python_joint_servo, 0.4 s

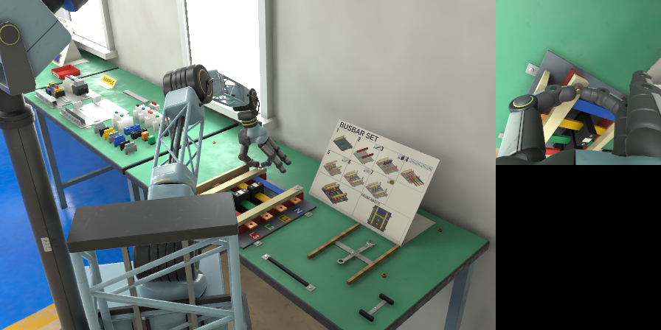R joints 8 59 -20 66 7 59 94, 841 -324 72, -10 -18 -98, -44 -88 20, 6, tips 0 -16 157, 30 103 174, 0 13 161, -30 99 175. Torso joints 480. Base. Camera -882 -93 1066, 86 -9 -49, -13 -99 -4
arm.servo_j([0.144, 1.022, -0.357, 1.149, 0.117, 1.035, 1.635])
arm.gripper.move(0.006)
arm.move_thumb(0.000, -0.016, 0.157)
arm.move_index(0.030, 0.103, 0.174)
arm.move_middle(0.000, 0.013, 0.161)
arm.move_ring(-0.030, 0.099, 0.175)
torso.move(0.480)
base.move(0.000, 0.000, 0.000)

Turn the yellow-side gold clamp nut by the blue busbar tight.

arm.servo_j([0.132, 1.087, -0.432, 1.043, 0.217, 1.176, 1.991])
arm.gripper.move(0.000)
arm.move_thumb(0.000, -0.011, 0.155)
arm.move_index(0.030, 0.108, 0.171)
arm.move_middle(0.000, 0.002, 0.154)
